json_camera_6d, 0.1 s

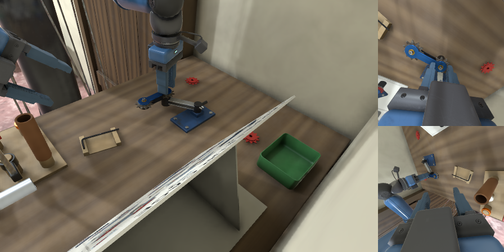R -247 -78 432, 49 21 85, -54 84 10, 60. L -63 -113 668, -6 73 68, 42 -60 68, 30. Base. Camera 1276, 6 -73 -68
{"right": {"position": [-0.247, -0.078, 0.432], "rotation": [0.687, 0.503, -0.524, -0.536, 0.838, 0.103], "gripper": 0.060}, "left": {"position": [-0.063, -0.113, 0.668], "rotation": [-0.905, -0.330, 0.270, 0.421, -0.596, 0.683], "gripper": 0.030}, "base": [0.000, 0.000, 0.000]}

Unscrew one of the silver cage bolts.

{"right": {"position": [-0.247, -0.078, 0.432], "rotation": [0.687, 0.503, -0.524, -0.536, 0.838, 0.103], "gripper": 0.060}, "left": {"position": [-0.064, -0.113, 0.668], "rotation": [-0.748, -0.486, 0.453, 0.661, -0.478, 0.578], "gripper": 0.000}, "base": [0.000, 0.000, 0.000]}
